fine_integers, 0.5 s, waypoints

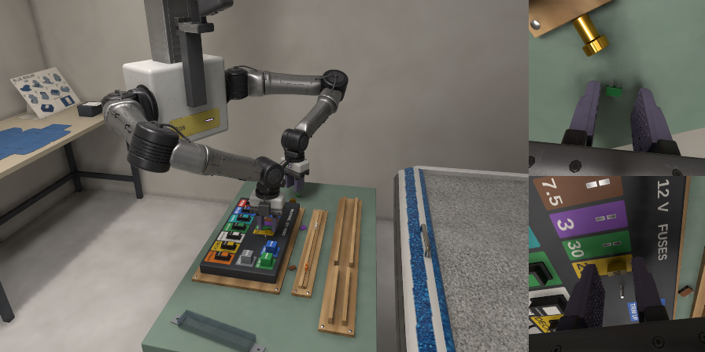R 486 -57 60, 0 0 -100, 86 51 0, 30. L 360 210 45, 0 0 -100, -100 5 0, 33. Base. Camera 1185 -757 705, -64 63 -44, 71 70 -2
48639,-5653,6032,-15516,-27306,28,2964,35954,20953,4504,21694,-22708,16,3264,0,0,0

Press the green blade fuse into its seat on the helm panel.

44922,1026,17237,-16777,-21144,2851,2964,35952,21001,4236,21792,-22614,16,3264,5,1,0
